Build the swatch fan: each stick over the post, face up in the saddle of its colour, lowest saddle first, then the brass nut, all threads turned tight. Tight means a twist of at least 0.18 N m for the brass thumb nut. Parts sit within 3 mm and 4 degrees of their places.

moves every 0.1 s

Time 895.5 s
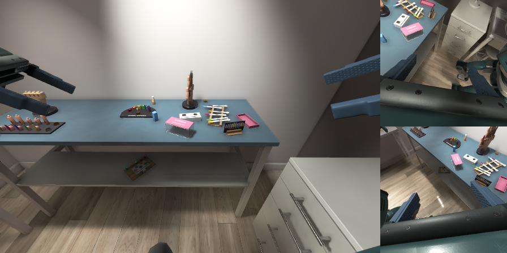C534 R555520306432556548551489586110e633540242 L431529321576562521529496404110e372544255 E490535

hold
R500497500 L500497500
R500491500e500491500 L500491500e500491500
R500485500e500484498 L500485500e500484499
R500485500e500483497 L500484500e499483499
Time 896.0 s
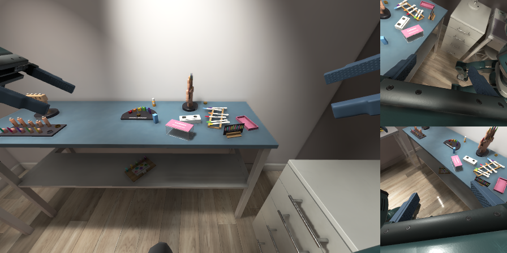C534 R555520306432556548551489586110e633540242 L431529321576562521529496404110e372544256 E490535

R500491500e500490498 L500491500e500490499
hold
L500500500
hold
hold
hold
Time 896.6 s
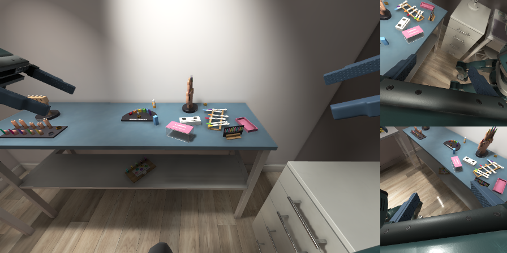C534 R555520306432556548551489585110e633541242 L431530321576562521529496404110e372544255 E490535

B503499497
B511497489
B523493479
B534489468
B544485459
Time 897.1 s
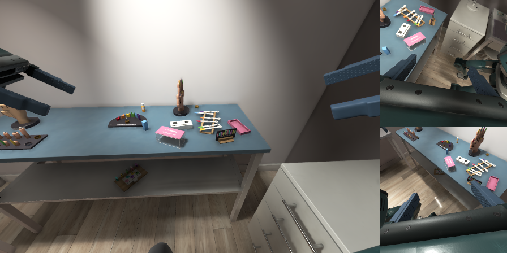C534 R555520306432556548551488585110e633541242 L431529321576562521529496404110e372544256 E490534

B551483451
B557481446
B560479443
B562478441
B562478441
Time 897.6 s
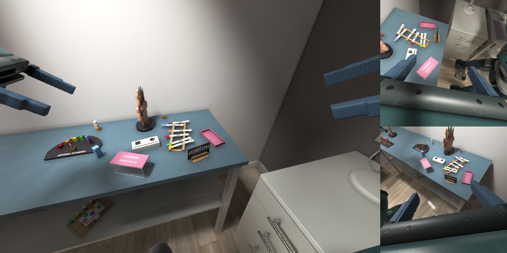C534 R555520306432556548551488585110e633540242 L431530321576562520529496404110e372544255 E490535

B559479443
B554481448
B547484455
B539487463
B529491472
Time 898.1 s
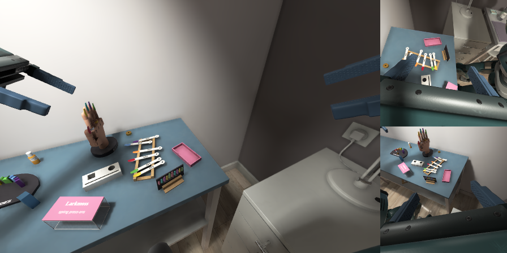C534 R555520306432556548551489586110e632540241 L431530321576562520529496404110e372544252 E490535

B518495482
B507498492
hold
hold
hold
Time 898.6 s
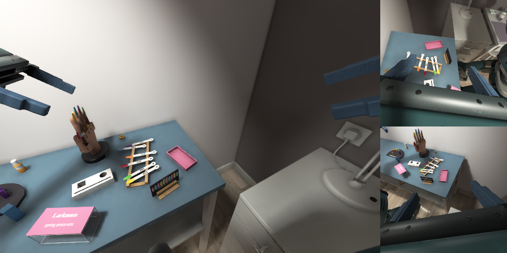C534 R555520306432556548551489586110e633541242 L431529321576562521529496404110e372544256 E490534

hold
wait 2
E508499
E531497
E564495
E596492
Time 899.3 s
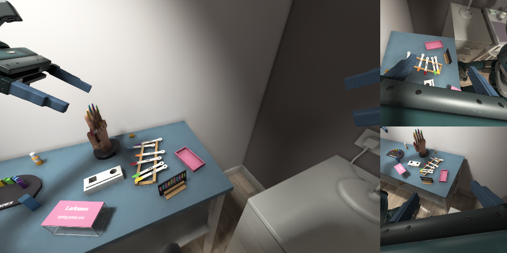C533 R560521303436556552556489582110e633541233 L437530326577562515523496403110e374544264 E494534

E618491
E624490
E613491
E587493
hold
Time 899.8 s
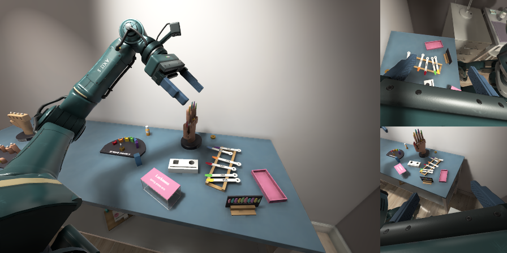C531 R591522256476556579593489536110e613542157 L502531344572562469464496407110e416545328 E528531

hold
hold
hold
hold
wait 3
L502501499
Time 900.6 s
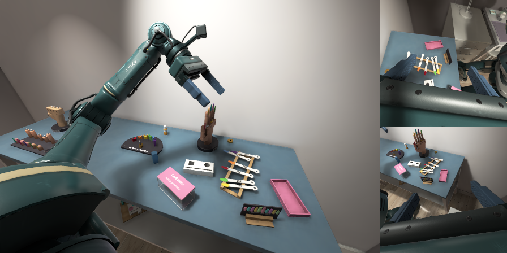C530 R594522244486556582596489524110e603542143 L517531342568562461453496412110e429546338 E535531

L506503498500500502500
L510505496501501503500e507493503
L515507493501502504500e506489503
L518509491502501506500e509488502
L520512490503501507500e511486503
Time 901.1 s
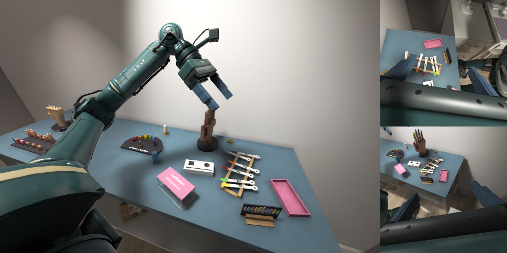C530 R594522244486556582596489524110e603542143 L523534340563567461451494413110e433542339 E535531

L522515490503501508500e513482503
L522517489504501509500e513479502
L520519491505500510500e514477501
L517520493506499511500e514476500
L514521495507498511500e512473498
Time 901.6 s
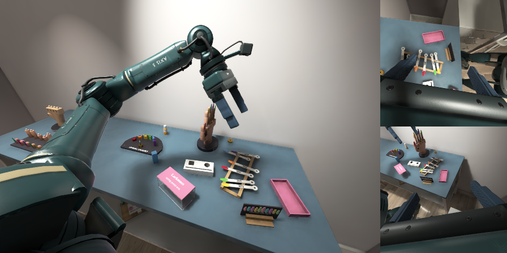C530 R594522244486556582596489524110e603542143 L534544335549580466452493413110e440531340 E535531

L511522498508497511500e511474497
L507521501508497510500e510476496
L503519504508497509500e508477495
L500516507507496508500e506478494
L499513507506496508500e506481494
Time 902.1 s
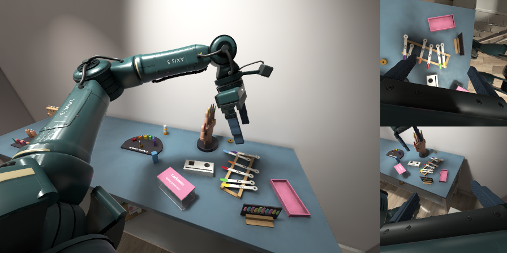C530 R594522244486556582596489524110e603542143 L538554335535592481458497409110e445518338 E535531

L498511507506497506500e505485495
L497508506505498504500e503488496
L497504504503498503500e501492497
L499502502e501498499
L500501501500500500500e501498499
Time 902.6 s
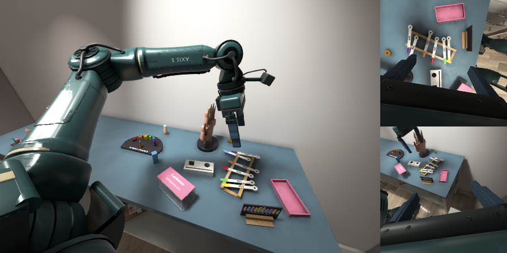C530 R594522244486556582596489524110e603542143 L537558338528595488462500408110e446512336 E535531

Le500500500
hold
L500500500500500500460
L502505500500500500460
L504512502500500500460
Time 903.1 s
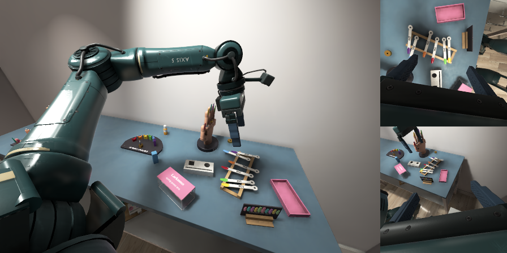C530 R594522244486556582596489524110e603542143 L537559338529595488462500408100e446513336 E535531

L507526505500501500460
L511541508500501500460
L513552509500500500460
L514556509500500500460e516520507
L512552508500501500460e517519506
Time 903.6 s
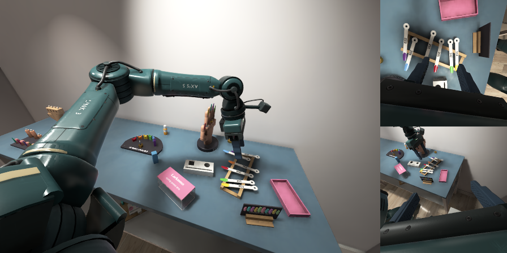C530 R594522244486556582596489524110e603542143 L543581342528595488461500408055e453521339 E535531

L508544506e513518505
L504532503e507513503
L501519501
L500508500
L500503500
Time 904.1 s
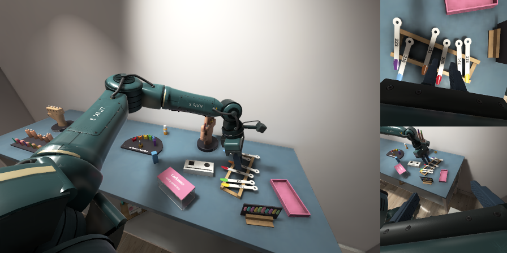C530 R594522244486556582596489524110e603542143 L545596344528595488460500408024e456527341 E535531

hold
hold
L500500500500500500495
L500502500500500501500
L500506499
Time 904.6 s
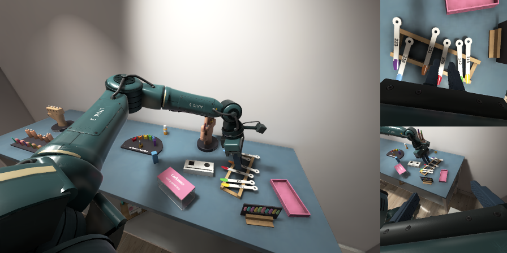C530 R594522244486556582596489524110e603542143 L545597344528595488460500408019e457528341 E535531

L501512499501500502500
L501516499502500502500
L501515500
L500511500500500501500
L500507500
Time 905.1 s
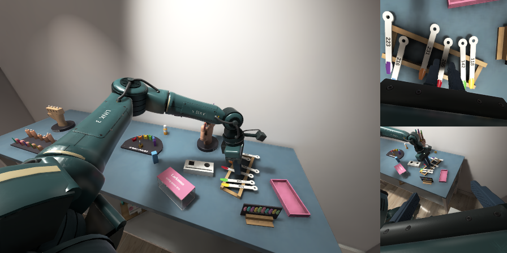C530 R594522244486556582596489524110e603542143 L545604343525596489460500408019e459530341 E535531

L500504500
L500502500
hold
hold
L500500500500500500481
hold
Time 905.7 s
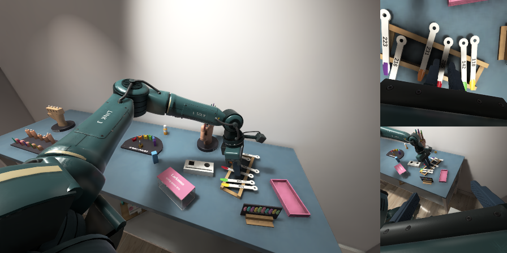C530 R594522244486556582596489524110e603542143 L545605343525596489460500408019e460531341 E535531

hold
hold
hold
hold
L500495500
L500489500
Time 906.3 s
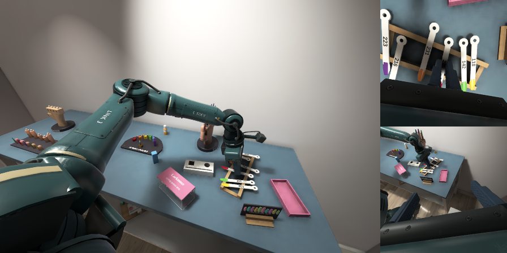C530 R594522244486556582596489524110e603542143 L545604343525596489460500408010e459530341 E535531

L500479500
L496472500
L481470501500498500500
L464474502500497500500
L449484505500497500500e450494494
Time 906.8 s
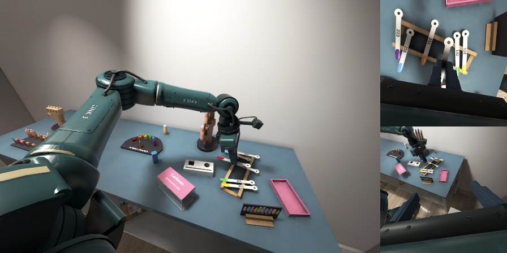C530 R594522244486556582596489524110e603542143 L537591344525596490462500407010e449525340 E535531

L441494508e443499490
L439499514499502500500
L439500519499507500500
L441500525500510501500
L442499528500512501500
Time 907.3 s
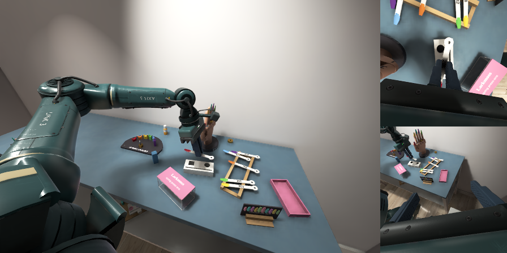C530 R594522244486556582596489524110e603542143 L505589352525596488456500410010e421529333 E535531

L444499530500514500500
L444500532500515500500e477509487
L445500534500516501500e486503491
L446500534500516501500
L446500534500515501500
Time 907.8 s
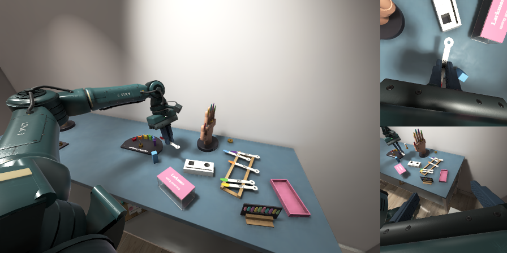C530 R594522244486556582596489524110e603542143 L475588369521596481433500426010e410533327 E535531

L446500533500514500500
L446500533501513500500
L446500532501510501500
L446500530500503501500
L449501526500496501500
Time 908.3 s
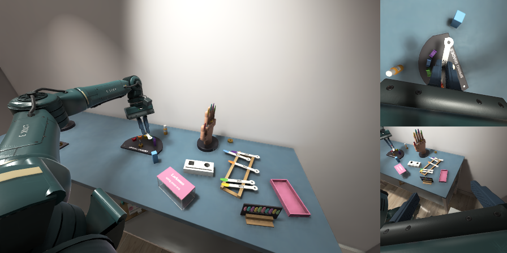C530 R594522244486556582596489524110e603542143 L445588385517596478421500439010e410535327 E535531

L460506518501492501500e501499500
L473512511501491501500
L487512505501494501500
L496509502500497501500
hold
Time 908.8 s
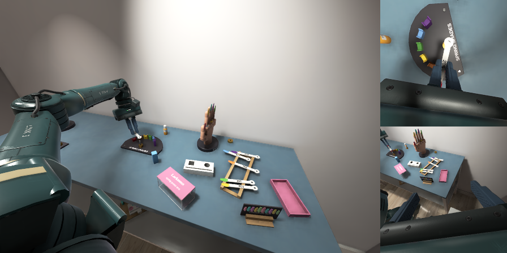C530 R594522244486556582596489524110e603542143 L433593390519596480428500431010e410536327 E535531

hold
hold
L500501500
L500502500
L498504500500499500500
L497505500
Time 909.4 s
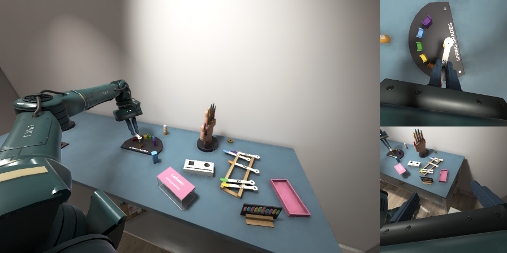C530 R594522244486556582596489524110e603542143 L432594391519596480429500430010e410536327 E535531

L497507500500499500500
L498507500
L499508500
L500508500
L500507500
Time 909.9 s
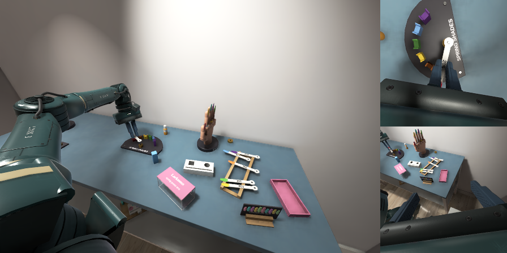C530 R594522244486556582596489524110e603542143 L431598390519596480429500429010e410537327 E535531

L500506501
L500504501
L500503500
hold
hold
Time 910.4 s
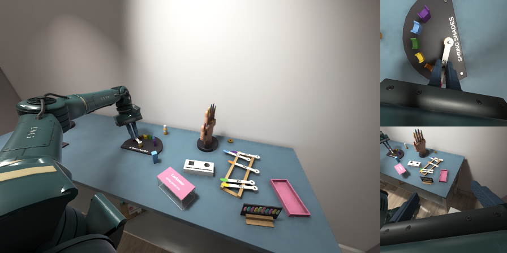C530 R594522244486556582596489524110e603542143 L431600391519596481429500429010e410538327 E535531

hold
L500501500
L500503500
L500506500
L500508500
L500506500
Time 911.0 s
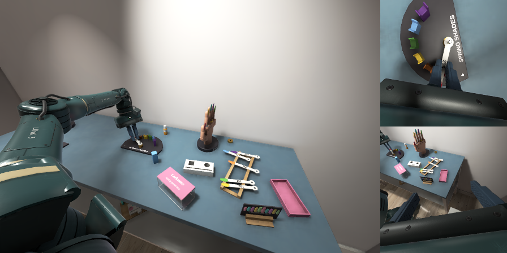C530 R594522244486556582596489524110e603542143 L431603391519596481429500429010e410539328 E535531

L500504500500500500510
L500502500500500500505
hold
hold
hold
hold
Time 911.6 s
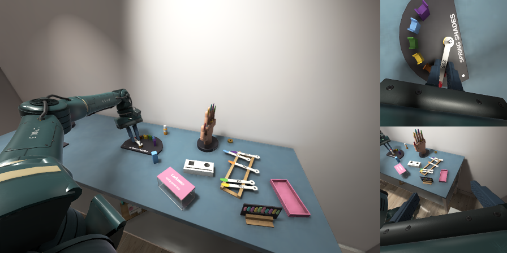C530 R594522244486556582596489524110e603542143 L431603391519596481429500429015e410539328 E535531

L500495500
L500488500
L502478499
L507470498
L525473494
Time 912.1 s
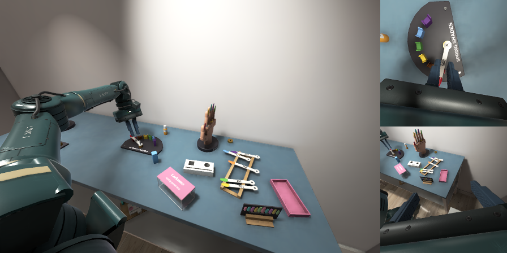C530 R594522244486556582596489524110e603542143 L434593390519596481429500429015e409537327 E535531

L545481488500500500509
L558489484500499501500
L563494481500497501500e508492505
L564495477501494500500e507491504
L562493473501489500500
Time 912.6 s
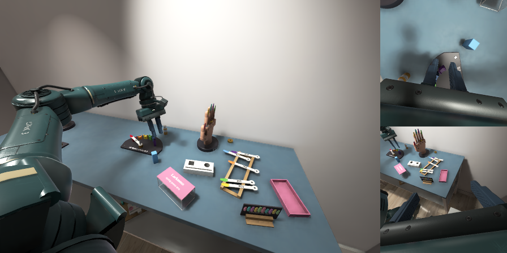C530 R594522244486556582596489524110e603542143 L466588380519597483434500425024e411533328 E535531

L560490470500485500500
L559489469500483499500
L558488468500481499500
L557489467500481500500e518486508
L559490469500483500500e525482510
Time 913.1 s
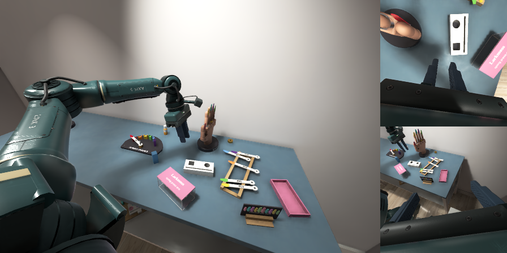C530 R594522244486556582596488524110e603542143 L497582363523597491461500408024e418529331 E535531

L559493471500486500500e533483512
L560498475500490500500e540486513
L561502479e548488513
L561508484500503500500e555493512
L560513489500508500500e559499510
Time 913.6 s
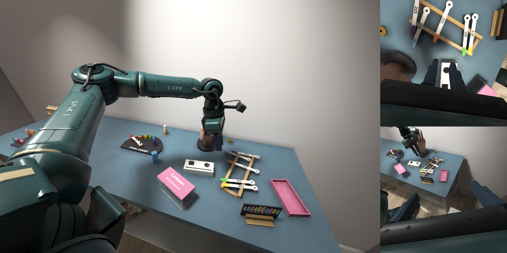C530 R594522244486556582596489524110e603542143 L530583352522597492468500405024e442521338 E535531

L559516493500512500500
L555519496500513499500
L542524497500511499500
L528526498500508500500
L513521500
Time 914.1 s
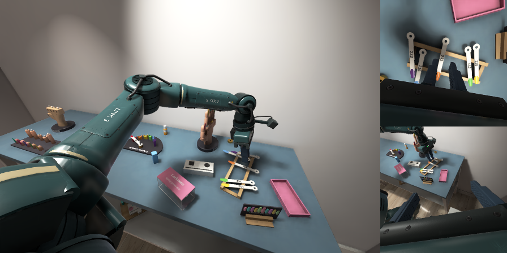C530 R594522244486556582596489524110e603542143 L552594349521597488452499412024e468528340 E535531

L504513501
L500506502
hold
hold
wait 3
L499500500
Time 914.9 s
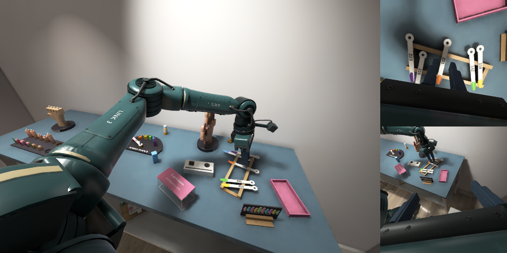C530 R594522244486556582596489524110e603542143 L553597350521597488451500413024e470530340 E535531

hold
hold
hold
L500503500500500500495
L500506500
L500512500
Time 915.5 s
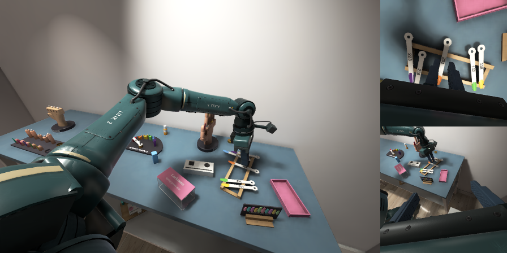C530 R594522244486556582596489524110e603542143 L553599350521597488451500413019e469530340 E535531

L500515500
L500514499
L500510500
L500507500
L500504500
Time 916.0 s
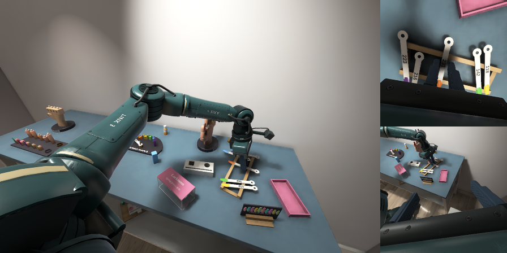C530 R594522244486556582596489524110e603542143 L553605350521597488451500413019e470533340 E535531

hold
hold
L500500500500500500481
hold
hold
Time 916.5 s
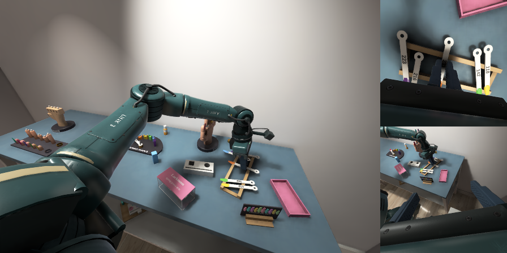C530 R594522244486556582596489524110e603542143 L553605350521597488451500413010e470533341 E535531

hold
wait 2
L500495500
L500489500
L499478500
L496470500e493482498
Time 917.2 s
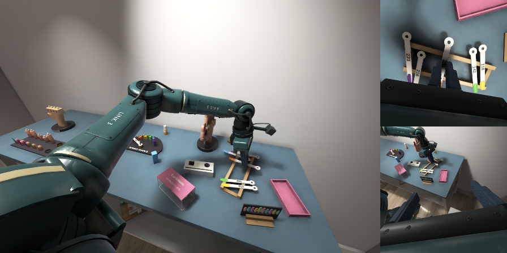C530 R594522244486556582596489524110e603542143 L553598350521597488451500413010e469531340 E535531

L482465501500498500500
L465465502500495500500
L450470503500493500500
L441477504499493500500
L437484508499495500500
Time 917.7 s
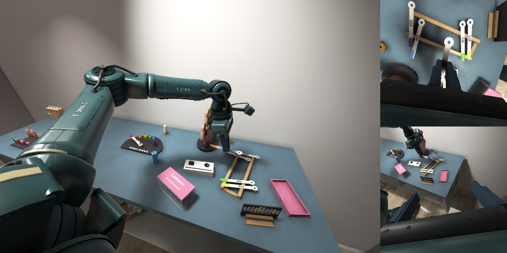C530 R594522244486556582596489524110e603542143 L533583351522597491459501409010e447522339 E535531

L436489512499499501500e443502489
L436494517500504501500e447506486
L437498521500509501500
L438503525500512501500
L439505529500515500500
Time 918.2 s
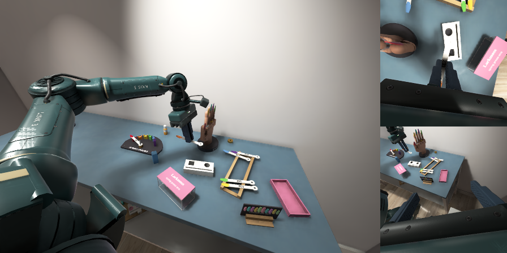C530 R594522244486556582596489524110e603542143 L496580362521597488449501414010e420527332 E535531

L440508531499517500500
L441510531499519501500
L443510532500520501500e490505494
L444510532501520501500e495502497
L444510533501519501500
